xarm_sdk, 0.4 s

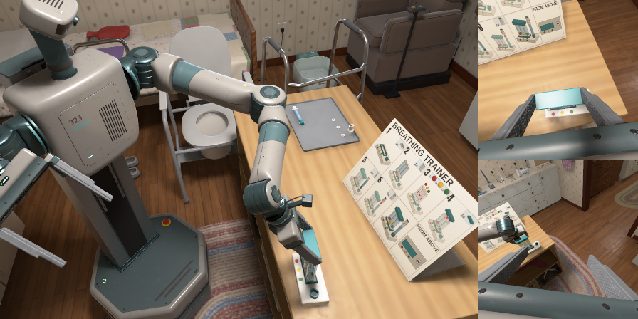R 485 -264 1251, 74 27 -62, 12 -95 -28, 128. L 763 142 924, 38 34 -86, 67 -74 1, 93. Base. Camera 975 -360 1780, -48 53 -70, 79 61 -7
right.set_servo_cartesian([484.7, -263.8, 1250.6, -155.7, -47.2, -11.4])
right.set_gripper_position(850)
left.set_servo_cartesian([763.4, 141.6, 924.3, 179.4, -30.8, 42.7])
left.set_gripper_position(619)
base.move(0.0, 0.0, 0.0)

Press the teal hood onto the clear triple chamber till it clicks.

right.set_servo_cartesian([484.7, -263.7, 1250.5, -155.7, -47.3, -11.4])
left.set_servo_cartesian([763.9, 141.6, 910.5, 179.3, -30.4, 42.7])
left.set_gripper_position(541)
base.move(0.2, 0.1, 0.0)
